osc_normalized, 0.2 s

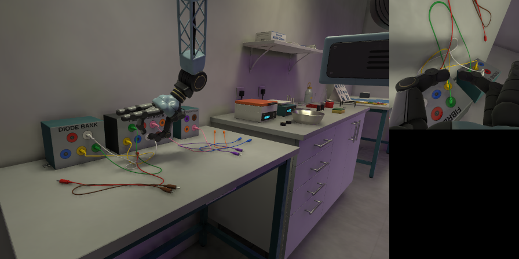R 742 177 100, 32 57 -76, 12 77 63, 17, tips 0 -21 158, 30 125 157, 0 19 160, -30 124 158. Camera 67 702 330, 62 -74 -24, -76 -65 2

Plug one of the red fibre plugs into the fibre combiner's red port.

[-0.108, 0.158, -0.084, -0.278, 0.078, 0.024, 0.78, 0.000, 0.000, 0.000, 0.000, 0.000, 0.000, 0.000, 0.000, 0.000, 0.000, 0.000, 0.000]
